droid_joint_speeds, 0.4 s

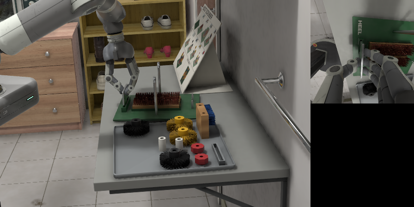R joints -10 61 76 109 -97 86 72, 318 459 86, 12 -1 -99, 95 29 11, 0, tips 0 -13 175, 30 10 178, 0 10 178, -30 10 178. Torso joints 721. Camera 1124 -1166 690, -37 86 -35, 93 37 -5

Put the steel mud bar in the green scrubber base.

[0.06, 0.06, 0.01, 0.07, -0.05, -0.13, 0.10, 1.00, 0.000, 0.000, 0.000, 0.000, 0.000, 0.000, 0.000, 0.000, 0.000, 0.000, 0.000, 0.000, 0.000]
